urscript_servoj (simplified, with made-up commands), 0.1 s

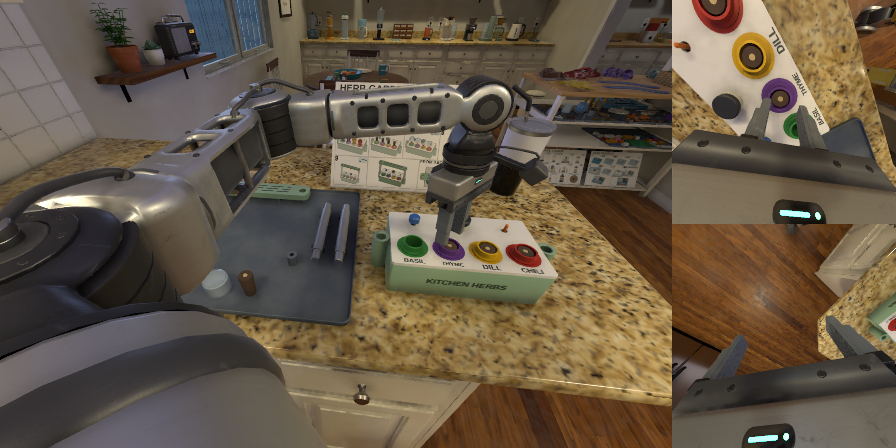R joints 152 56 -125 97 -57 106 -146, 380 -320 340, 0 0 -100, 0 100 0, 110. L joints 89 41 -83 92 94 -92 136, 483 170 130, -1 -10 -99, -100 10 0, 36. Torso joints 470. Base. Head 46 40. Camera 99 61 437, 53 55 -64, 72 -69 0
right: servoj([2.6544, 0.9846, -2.1876, 1.6869, -0.9956, 1.8425, -2.5399])
right: rq_move(0)
left: servoj([1.5529, 0.7107, -1.4487, 1.5990, 1.6341, -1.6065, 2.3671])
left: rq_move(171)
set_torso([0.470])
set_base([0.000, 0.000, 0.0000])
set_head([0.8040, 0.6978])

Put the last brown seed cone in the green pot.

right: servoj([2.6549, 0.9841, -2.1872, 1.6875, -0.9951, 1.8426, -2.5388])
left: servoj([1.5539, 0.8465, -1.4251, 1.7589, 1.6584, -1.6278, 2.3936])
